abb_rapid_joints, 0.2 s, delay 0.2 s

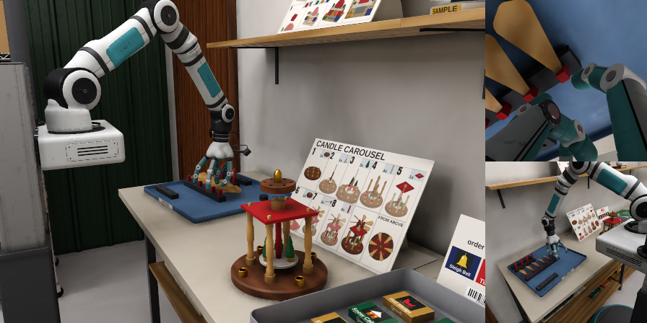R joints -24 49 97 2 40 -167, 540 218 79, -11 -2 -99, -98 -15 11, 116, tips 0 28 99, 21 -7 146, 50 69 147, -50 68 147, -21 -7 146. Torso joints 816. Base. Camera -14 -1262 506, 39 89 -22, 91 -41 -2
MoveAbsJ [-23.6,49.3,96.8,2.5,39.9,-166.8], vmax, fine, tool0;
g_MoveTo 115.6;
Set_thumb [0.0,27.8,99.0];
Set_index [21.0,-6.5,146.1];
Set_middle [50.2,69.0,147.2];
Set_ring [-49.6,68.2,147.0];
Set_little [-21.5,-7.0,146.3];
Set_torso [815.8];
Set_base [0.0,0.0,0.0];

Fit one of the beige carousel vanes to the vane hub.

MoveAbsJ [-23.3,52.4,95.8,3.1,37.3,-167.2], vmax, fine, tool0;
g_MoveTo 130.2;
Set_thumb [0.0,27.6,97.1];
Set_index [20.9,-6.4,146.1];
Set_middle [57.2,78.7,142.2];
Set_ring [-56.6,77.9,142.0];
Set_little [-21.4,-6.9,146.3];
Set_base [0.0,0.1,0.0];
